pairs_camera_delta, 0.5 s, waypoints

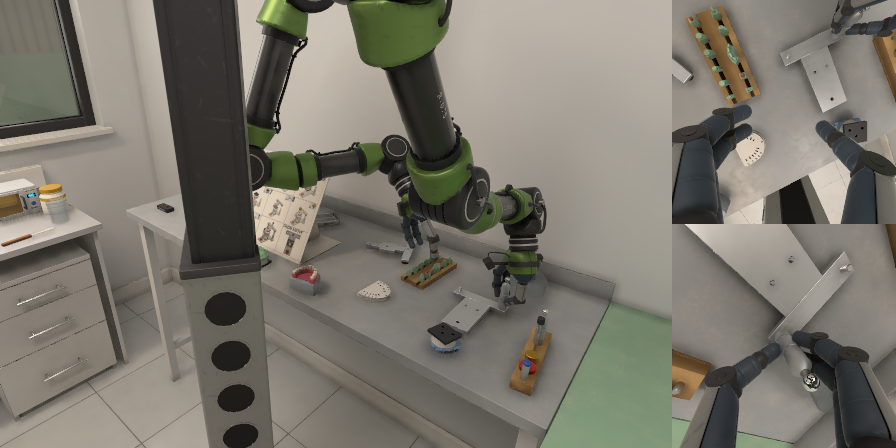R 407 174 1053, -4 77 63, -14 -63 76, 11, tips 0 -11 145, 12 17 146, -12 16 146. L 213 56 1062, 26 88 39, 31 31 -90, 69, tips 0 44 145, 12 -43 147, -12 -43 147. Base. Camera 639, 0 -91 -41

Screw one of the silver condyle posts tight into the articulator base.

R: position x=-4 y=-1 z=+2 rotation rx=-0.3 ry=+59.0 rz=+27.1 grip=-11 thumb thumb_x=+0 thumb_y=+9 thumb_z=-4 index index_x=+0 index_y=-8 index_z=-3 middle middle_x=+0 middle_y=-5 middle_z=-2 | L: position x=+0 y=+0 z=+0 grip=+1 thumb thumb_x=+0 thumb_y=+0 thumb_z=+0 index index_x=+0 index_y=+0 index_z=-1 middle middle_x=+0 middle_y=+0 middle_z=-1
